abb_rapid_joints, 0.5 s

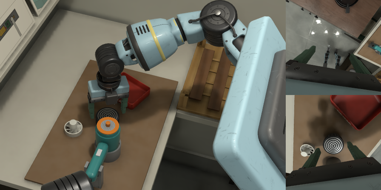R joints -39 120 45 84 105 -67 -92, 529 -473 65, 1 1 -100, -95 -32 -1, 86. L joints 140 20 -94 79 110 -98 60, 540 92 296, 0 0 -100, 0 -100 0, 110. Torso joints 397. Base. Camera 454 472 1151, -2 -69 -73, -100 -4 7
T_ROB_R: MoveAbsJ [-38.7,120.1,44.7,84.3,105.4,-66.8,-92.3], vmax, fine, tool0;
T_ROB_R: g_MoveTo 86.1;
T_ROB_L: MoveAbsJ [140.4,20.3,-93.9,79.4,110.4,-97.9,59.8], vmax, fine, tool0;
T_ROB_L: g_MoveTo 110.0;
Set_torso [397.1];
Set_base [0.0,0.0,0.0];

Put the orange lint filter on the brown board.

T_ROB_R: MoveAbsJ [-28.1,120.6,47.8,89.3,107.3,-78.6,-107.6], vmax, fine, tool0;
Set_base [-0.3,-0.1,0.0];
